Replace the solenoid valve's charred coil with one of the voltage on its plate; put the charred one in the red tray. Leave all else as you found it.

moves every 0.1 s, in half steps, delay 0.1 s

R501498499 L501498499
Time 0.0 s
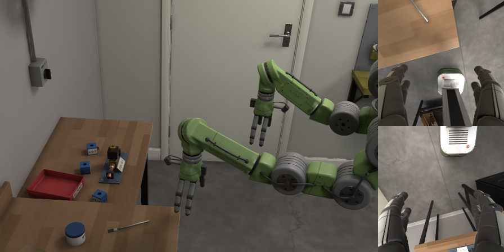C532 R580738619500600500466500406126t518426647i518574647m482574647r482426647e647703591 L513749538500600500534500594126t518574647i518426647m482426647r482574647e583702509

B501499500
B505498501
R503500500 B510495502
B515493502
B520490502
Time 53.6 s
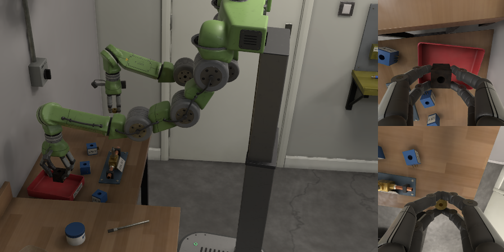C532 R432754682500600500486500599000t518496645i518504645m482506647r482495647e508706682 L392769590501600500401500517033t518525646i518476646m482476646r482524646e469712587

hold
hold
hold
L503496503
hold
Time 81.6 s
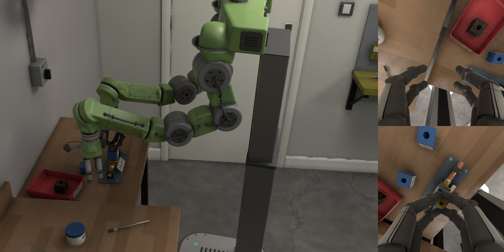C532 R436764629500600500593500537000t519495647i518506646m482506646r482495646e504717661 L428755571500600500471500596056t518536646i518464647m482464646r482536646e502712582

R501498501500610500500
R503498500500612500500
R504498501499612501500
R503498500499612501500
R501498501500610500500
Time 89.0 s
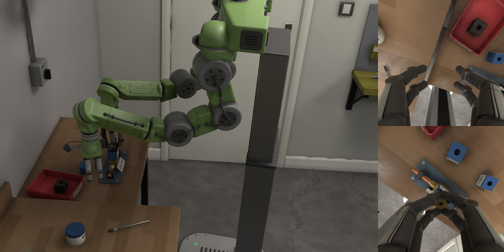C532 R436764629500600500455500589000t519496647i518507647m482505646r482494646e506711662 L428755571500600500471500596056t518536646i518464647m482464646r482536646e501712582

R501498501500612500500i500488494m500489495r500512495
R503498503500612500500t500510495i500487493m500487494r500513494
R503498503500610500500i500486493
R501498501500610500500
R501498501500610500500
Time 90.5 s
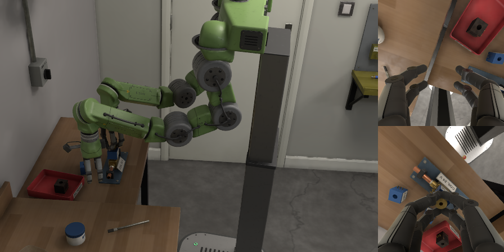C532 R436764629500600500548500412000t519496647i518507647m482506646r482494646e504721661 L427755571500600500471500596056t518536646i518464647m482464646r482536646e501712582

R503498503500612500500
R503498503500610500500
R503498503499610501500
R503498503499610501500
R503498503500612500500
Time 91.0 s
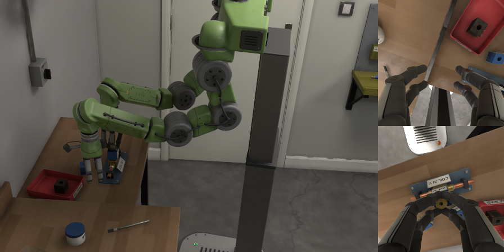C532 R436765629499600500449500414000t519496647i518507647m482506646r482494646e504723661 L428755571500600500471500596056t518536646i518464647m482464646r482536646e501712582

R501498501500612500500
R501498501500610500500
R503498503499610501500
R503498503499610501500
R503498503500608500500
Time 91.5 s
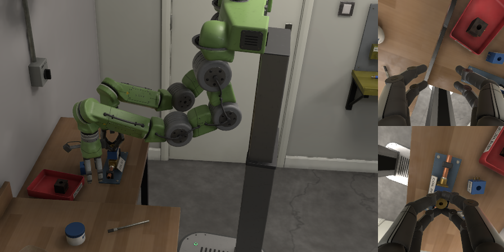C532 R436765629500600500400500500000t519496647i518507647m482506646r482494646e503725661 L428755571500600500471500596056t518536646i518464647m482464646r482536646e501712582

R503498503500592500500
R503498503499570501500
R503498503499540501500t499504497i500493496m500493496r500507496
R503498503500514500500t499493499i500504499m500505499r500495499
Rt499486500i500512500m500513500r500487500
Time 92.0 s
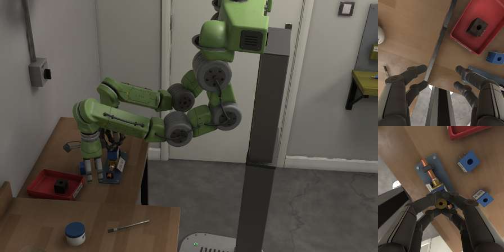C532 R436765629500600500414500551000t519494646i518507646m482507646r482493646e503725661 L428755571500600500471500596056t518536646i518464647m482464646r482536646e501712582

Rt500486501i500513501m500513501r500487501
Rt500490501m500510501r500489501
Rt500496500r500495500
R503498500500496500500t500499500
R503498500500472500500
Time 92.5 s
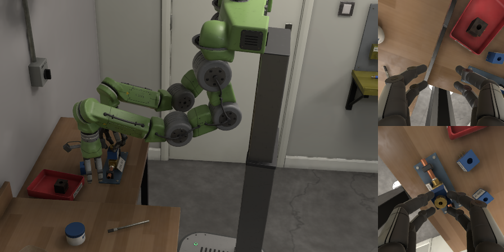C532 R436765629500600500413500550025t518479647i518520647m482520647r482480646e503725661 L428755571500600500471500596056t518536646i518464647m482464646r482536646e501712582

R501498501500446500500
R503498503500418500500
R503496503500400500500
R504496501500392500500
R503498500500388500500
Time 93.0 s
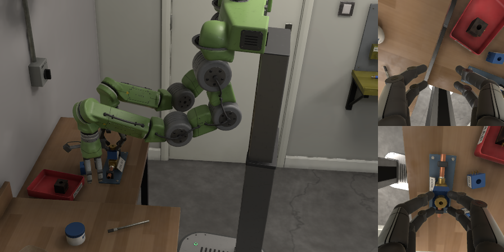C532 R436764629500600500403500476025t518479647i518520647m482520647r482480646e503724661 L428755571500600500471500596056t518536646i518464647m482464646r482536646e501712582

R501498501500388500500
R503500503500390500500
R501498501500390500500
R503498500500390500500
R503498500500390500500
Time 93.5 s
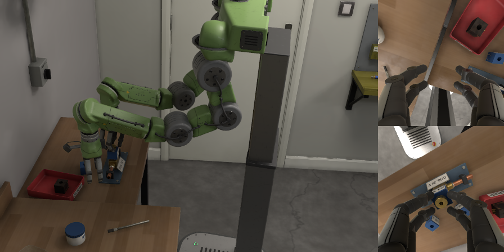C532 R436764629500600500471500404025t518479647i518520647m482520647r482480646e504723661 L428755571500600500471500596056t518536646i518464647m482464646r482536646e501712582

R503498503500388500500
R503498503500388500500
R501498501500390500500
R503498500500390500500
R503496500500390500500
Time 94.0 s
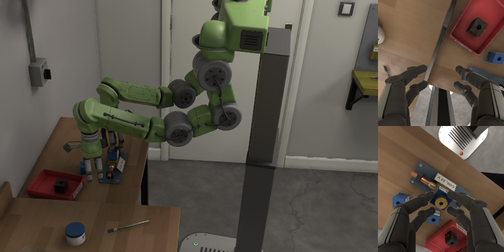C532 R436764629500600500568500427025t518479647i518520647m482520647r482480646e504720661 L428755571500600500471500596056t518536646i518464647m482464646r482536646e501712582

R503498503500388500500
R503498503500390500500
R503498503500390500500
R504498501500390500500
R501498501499390501500
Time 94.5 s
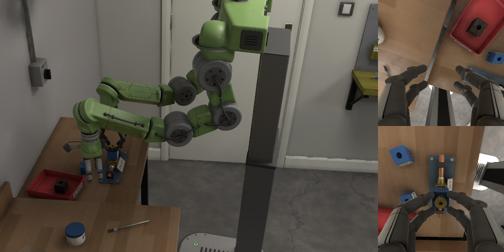C532 R436764629500600500598500521025t518479647i518520647m482520647r482480646e504717661 L428755571500600500471500596056t518536646i518464647m482464646r482536646e501712582

R501500501499388501500
R501498501500388500500
R504498501500390500500
R504498501500390500500
R503498503500390500500t500504500i500497500m500497500r500502500
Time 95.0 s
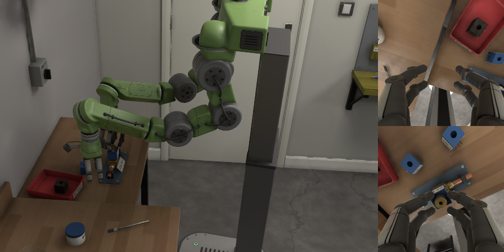C532 R436764629500600500531500595025t518479647i518520647m482520647r482480646e505714662 L428755571500600500471500596056t518536646i518464647m482464646r482536646e501712582

R501498501499390501500t500506500i500494500m500495500r500504500
R501500501499388501500t500506500m500495500r500504500
R501500501500388500500t500506500i500494500m500495500r500504500
R503500503500392500500t500506500i500494500m500495500r500504500
R504498501500408500500t500506500i500494500m500495500r500504500
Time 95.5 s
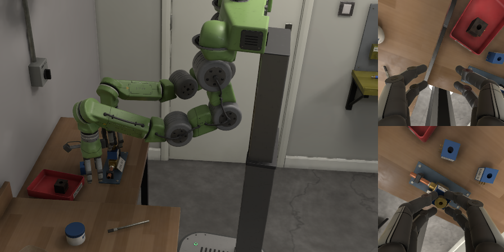C532 R436764629500600500435500576008t518489647i518512647m482513647r482485646e506710662 L428755571500600500471500596056t518536646i518464647m482464646r482536646e501712582

R503498500500432500500t500506500i500494500m500495500r500504500
R501498501500462500500t500500499i500494500m500495500r500504500
Rt500498500m500495500r500504501
R503498503500498500500i500498499m500495500r500505500
Rr500505500
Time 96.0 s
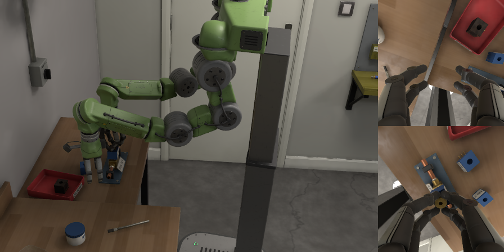C532 R436764629500600500414500550000t519491647i518507647m482507647r482491647e506708662 L427755571500600500471500596056t518536646i518464647m482464646r482536646e501712582

Rt500502499i500496498m500497499r500503499
Rt500505497i500490496m500493496r500507496
Rt500506498m500492496r500507496
R504498501499514501500t500506498i500488495m500491495r500509496
R504498501499540501500t500507498i500488495m500490495r500510496
R504498501500568500500t500506497
R503498500500592500500t500508496i500487494m500488494r500511495
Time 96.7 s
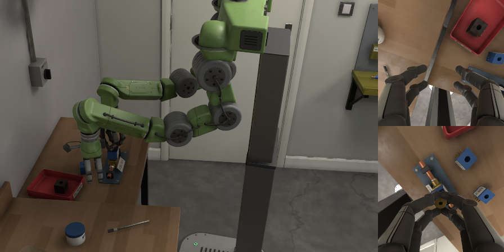C532 R436764629500600500426500567000t519493646i518505647m482505646r482494646e506710662 L427755571500600500471500596056t518536646i518464647m482464646r482536646e501712582

R503498500500606500500t500509496i500486493m500487494r500512494
R503498503500610500500
R503498503500612500500
R503498500500612500500
R503498500500610500500
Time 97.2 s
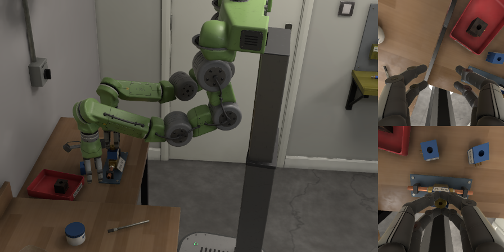C532 R436764629500600500516500599000t519493646i518504646m482505646r482494646e505714662 L428755571500600500471500596056t518536646i518464647m482464646r482536646e501712582

R501498501500610500500
R501498501501610501500
R501498501501610501500
R501498501499612501500
R501498501499612501500
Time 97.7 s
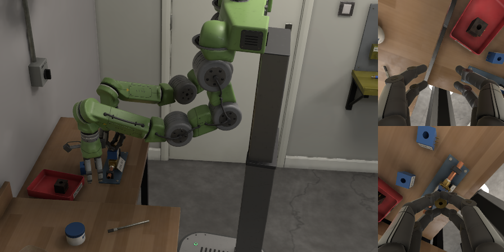C532 R436764629500600500593500538000t519493646i518504646m482505646r482494646e505717662 L428755571500600500471500596056t518536646i518464647m482464646r482536646e501712582

R501498501500610500500
R503498503500610500500
R501498501500610500500
R501498501500612500500
R503498503500612500500r500509496
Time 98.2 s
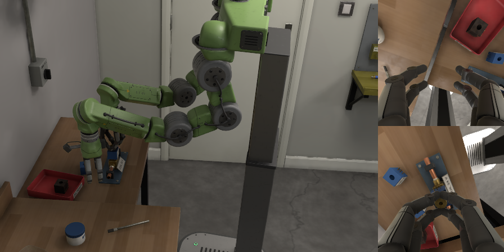C532 R436764629500600500579500439000t519493646i518504646m482504646r482496645e504720661 L427755571500600500471500596056t518536646i518464647m482464646r482536646e501712582

R503498503500610500500m500488494
R503498503500610500500
R503498503500612500500
R503498503500612500500
R503498503499610501500
